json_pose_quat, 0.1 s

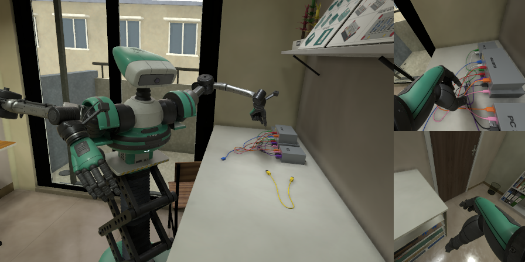R 416 -336 215, 15 44 -88, 94 -34 -1, 96, tips 15 -12 123, 21 106 124, 4 106 125, -13 107 122, -28 104 102. L 239 701 186, 23 34 -91, 84 -54 1, 15, tips 15 -26 124, 15 -68 125, 6 -43 74, -10 -40 66, -22 -39 60. Base. Camera 1032 -627 568, -68 67 -29, 69 72 5
{"right": {"position": [0.416, -0.336, 0.215], "rotation": [0.144, -0.794, -0.557, -0.193], "gripper": 0.096, "thumb": [0.015, -0.012, 0.123], "index": [0.021, 0.106, 0.124], "middle": [0.004, 0.106, 0.125], "ring": [-0.013, 0.107, 0.122], "little": [-0.028, 0.104, 0.102]}, "left": {"position": [0.239, 0.701, 0.186], "rotation": [0.097, -0.856, -0.471, -0.188], "gripper": 0.015, "thumb": [0.015, -0.026, 0.124], "index": [0.015, -0.068, 0.125], "middle": [0.006, -0.043, 0.074], "ring": [-0.010, -0.040, 0.066], "little": [-0.022, -0.039, 0.060]}, "base": [0.000, 0.000, 0.000]}

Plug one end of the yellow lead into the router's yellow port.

{"right": {"rotation": [0.144, -0.794, -0.557, -0.194]}, "left": {"position": [0.239, 0.700, 0.186], "rotation": [0.098, -0.856, -0.471, -0.187], "middle": [0.006, -0.044, 0.074], "little": [-0.021, -0.039, 0.060]}, "base": [0.000, 0.000, -0.082]}
